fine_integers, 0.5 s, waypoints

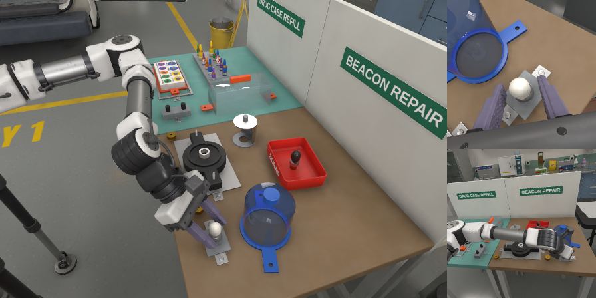R 615 -453 818, 41 -50 -76, -78 -63 -1, 45. Camera 481 -725 1322, 36 64 -68, 88 -48 1
61512,-45287,81810,24378,-11618,9047,4482

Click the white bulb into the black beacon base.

61473,-45270,81798,24368,-11620,9055,1503
